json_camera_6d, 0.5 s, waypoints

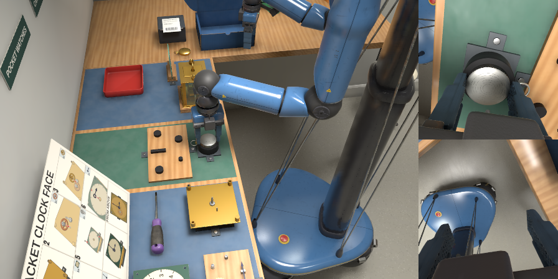R 158 -395 1494, 1 69 73, 25 -71 66, 94. L -4 -6 1239, 1 69 73, -98 13 -11, 54. Base. Camera 1798, -1 -69 -73
{"right": {"position": [0.158, -0.395, 1.494], "rotation": [-0.968, -0.172, 0.182, 0.250, -0.706, 0.662], "gripper": 0.094}, "left": {"position": [-0.004, -0.006, 1.239], "rotation": [0.172, 0.716, -0.677, -0.985, 0.134, -0.110], "gripper": 0.054}, "base": [0.000, 0.000, 0.000]}

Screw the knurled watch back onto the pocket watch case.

{"right": {"position": [0.158, -0.395, 1.494], "rotation": [-0.968, -0.172, 0.182, 0.250, -0.706, 0.662], "gripper": 0.094}, "left": {"position": [-0.004, -0.006, 1.239], "rotation": [-0.788, 0.457, -0.413, -0.615, -0.567, 0.547], "gripper": 0.049}, "base": [0.000, 0.000, 0.000]}
